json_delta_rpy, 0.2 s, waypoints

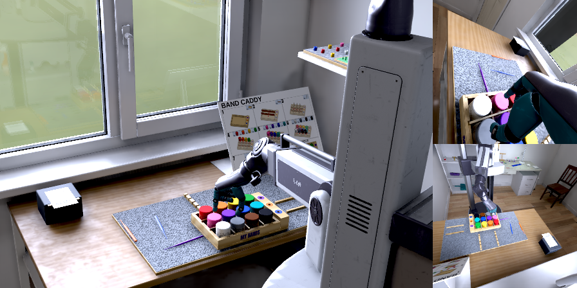R 585 -189 109, 0 1 -100, 86 50 1, 32, tips 15 13 122, 15 83 123, 6 36 87, -8 32 78, -18 32 70. Base. Camera -436 891 1000, 64 -65 -41, -70 -71 3

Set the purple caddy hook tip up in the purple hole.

{"arm": {"position": {"x": 0.8, "y": 0.7, "z": -0.4}, "thumb": {"thumb_x": -0.1, "thumb_y": -0.1, "thumb_z": 0.0}, "index": {"index_x": -0.1, "index_y": 0.1, "index_z": 0.2}, "middle": {"middle_x": 0.0, "middle_y": 0.1, "middle_z": 0.2}, "ring": {"ring_x": 0.0, "ring_y": 0.0, "ring_z": -0.4}, "little": {"little_x": 0.3, "little_y": 0.1, "little_z": 0.2}}, "base": {"forward": 19.6, "left": 47.0, "turn_left": 0.0}}
